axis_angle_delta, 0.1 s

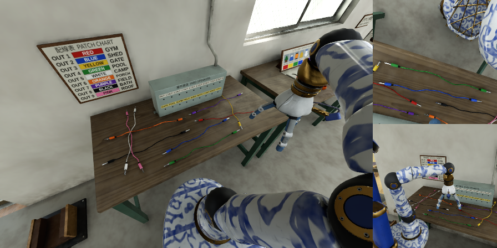R 216 -252 341, 0 0 -100, 0 100 0, 142, tips 0 -82 147, 71 41 147, -71 41 147. Base. Camera 14 129 705, 63 -19 -75, -29 -96 0

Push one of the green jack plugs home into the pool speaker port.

position: 0.0 -0.1 0.0; rotation: 0.95 0.30 0.04 0.1
base: 0.6 -4.9 2.2
